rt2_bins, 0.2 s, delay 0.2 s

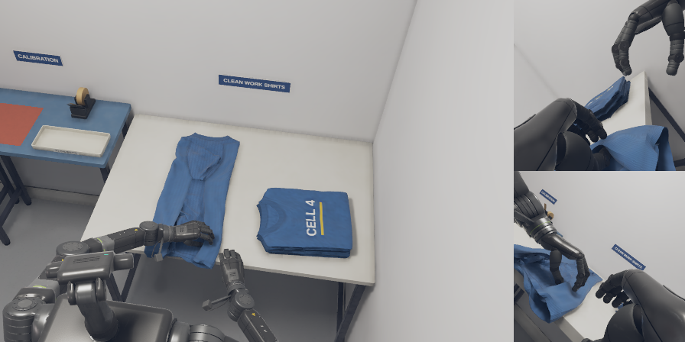R 445 -195 877, 58 22 -79, 74 28 61, 59, tips 15 10 124, 21 84 125, 4 84 125, -13 85 122, -28 87 109. L 555 -106 835, 19 -60 -78, -24 74 -63, 14, tips 16 -35 122, 21 -62 124, 4 -66 125, -12 -63 122, -28 -66 109. Base. Camera -436 -375 2444, 65 6 -76, 14 -99 4

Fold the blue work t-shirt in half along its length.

0 128 128 128 128 128 128 97 128 128 128 128 128 128 128 128 128 128 128 128 128 128 128 128 130 127 127 129 126 229 128 126 128 128 130 128 128 131 128 128 130 128 128 129 128 128 128 128
